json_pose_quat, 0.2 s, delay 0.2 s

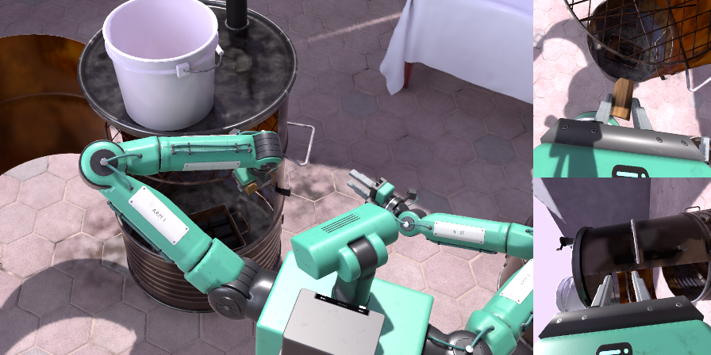R 584 109 719, 41 91 4, 5 2 -100, 36. L 394 352 801, 23 30 -93, 83 -56 2, 35. Camera -634 -56 2065, 63 22 -75, 35 -94 2
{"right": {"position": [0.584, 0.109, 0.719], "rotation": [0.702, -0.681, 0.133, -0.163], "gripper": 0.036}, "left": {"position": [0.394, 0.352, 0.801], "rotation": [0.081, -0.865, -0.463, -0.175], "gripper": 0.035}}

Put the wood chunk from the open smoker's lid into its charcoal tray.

{"right": {"position": [0.584, 0.109, 0.718]}, "left": {"position": [0.374, 0.397, 0.712], "rotation": [0.121, -0.839, -0.508, -0.149], "gripper": 0.022}}
